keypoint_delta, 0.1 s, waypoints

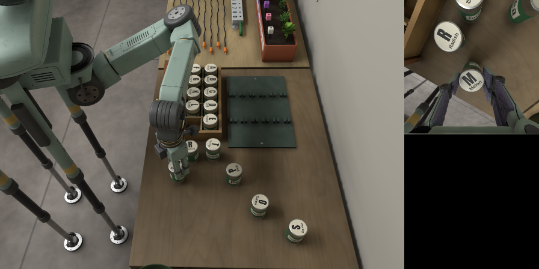R -105 847 485, 0 100 0, 57 0 -82, 47. Base. Camera 930, -3 82 58, 100 3 0

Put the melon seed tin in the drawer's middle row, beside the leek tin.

R500438510503501496498501503 B500500500
